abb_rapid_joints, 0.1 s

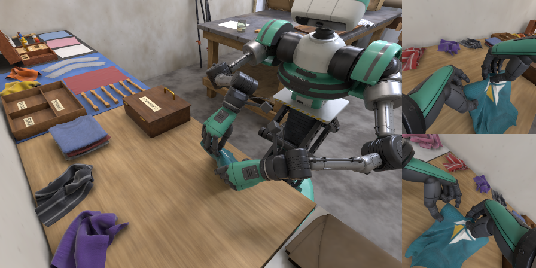R joints 77 14 -59 87 34 -94 56, 593 7 144, -2 -1 -100, 100 -1 -2, 0, tips 15 49 120, 22 61 126, 3 59 124, -13 55 122, -27 57 109. L joints 61 34 -44 79 89 -59 17, 612 66 118, -24 -66 -71, -94 34 0, 33, tips 15 -14 124, 15 -80 125, 6 -44 74, -10 -40 66, -21 -39 59. Torso joints 224. Base. Camera 988 370 641, -51 -59 -63, -75 66 0
T_ROB_R: MoveAbsJ [76.5,13.8,-59.0,87.3,33.7,-94.2,55.6], vmax, fine, tool0;
T_ROB_R: g_MoveTo 0.0;
T_ROB_R: Set_thumb [14.6,49.4,119.6];
T_ROB_R: Set_index [22.1,60.9,125.7];
T_ROB_R: Set_middle [3.0,59.3,124.1];
T_ROB_R: Set_ring [-12.6,54.9,121.9];
T_ROB_R: Set_little [-27.4,56.5,109.3];
T_ROB_L: MoveAbsJ [61.2,34.1,-43.5,78.5,89.3,-58.8,17.2], vmax, fine, tool0;
T_ROB_L: g_MoveTo 32.6;
T_ROB_L: Set_thumb [14.8,-14.4,124.0];
T_ROB_L: Set_index [15.0,-79.9,125.2];
T_ROB_L: Set_middle [6.1,-44.0,74.1];
T_ROB_L: Set_ring [-9.8,-40.1,65.9];
T_ROB_L: Set_little [-21.1,-39.1,59.3];
Set_torso [224.4];
Set_base [0.0,0.0,0.0];

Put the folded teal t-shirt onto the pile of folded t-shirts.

T_ROB_R: Set_thumb [21.3,78.3,100.3];
T_ROB_R: Set_index [19.5,34.0,113.3];
T_ROB_R: Set_middle [4.3,48.5,119.1];
T_ROB_R: Set_ring [-12.5,55.2,121.5];
T_ROB_R: Set_little [-27.3,56.5,109.3];
T_ROB_L: MoveAbsJ [61.1,34.3,-43.5,78.9,89.2,-58.9,17.5], vmax, fine, tool0;
T_ROB_L: g_MoveTo 29.3;
T_ROB_L: Set_thumb [14.8,-15.4,124.0];
T_ROB_L: Set_index [15.0,-77.9,125.2];
T_ROB_L: Set_middle [6.1,-43.9,74.1];
T_ROB_L: Set_ring [-9.8,-40.1,66.8];
T_ROB_L: Set_little [-21.1,-39.1,60.3];
Set_base [-0.1,0.0,0.0];
